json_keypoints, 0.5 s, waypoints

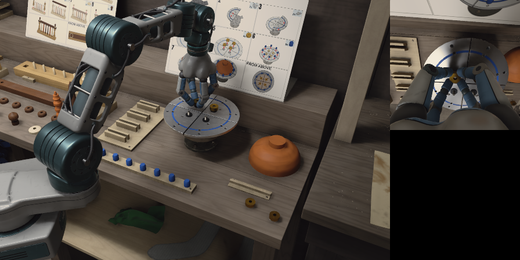R 601 241 135, 0 0 -100, 9 -100 0, 19, tips 0 -19 157, 19 0 156, 0 20 157, -19 0 157. Base. Camera 307 -744 786, 22 77 -60, 96 -28 0
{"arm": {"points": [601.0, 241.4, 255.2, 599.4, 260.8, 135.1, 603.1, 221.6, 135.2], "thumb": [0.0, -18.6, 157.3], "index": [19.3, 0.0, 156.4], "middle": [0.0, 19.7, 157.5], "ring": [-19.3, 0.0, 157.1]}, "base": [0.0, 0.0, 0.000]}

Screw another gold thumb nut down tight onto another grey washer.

{"arm": {"points": [600.2, 241.4, 253.0, 604.5, 253.1, 133.0, 596.5, 229.7, 133.0], "thumb": [0.0, -7.3, 152.1], "index": [3.1, 0.0, 147.6], "middle": [-2.0, -0.1, 147.5], "ring": [-1.4, 0.0, 148.0]}}
